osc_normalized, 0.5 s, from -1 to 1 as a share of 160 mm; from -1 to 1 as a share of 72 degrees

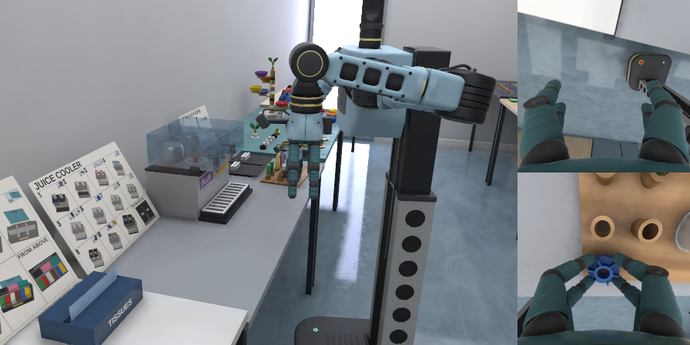R 244 -452 33, 0 0 -100, -20 -98 0, 23, tips 18 -19 130, 19 20 130, -19 20 130, -19 -22 131. L 235 527 378, 0 0 -100, 0 -100 0, 112, tips 19 66 131, 19 -66 131, -19 -66 131, -19 66 131. Base. Camera 259 1354 677, 7 -94 -33, -100 -8 2

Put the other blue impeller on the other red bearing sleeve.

[0.326, 0.287, 0.615, 0.005, 0.014, -0.001, 0.86, 0.000, 0.000, 0.000, 0.000, 0.000, 0.000, 0.000, 0.000, 0.000, 0.000, 0.000, 0.000, -0.002, 0.000, 0.001, 0.000, 0.000, 0.000, -1.00, 0.000, 0.000, 0.000, 0.000, 0.000, 0.000, 0.000, 0.000, 0.000, 0.000, 0.000, 0.000, 0.000, 0.000, 0.000]
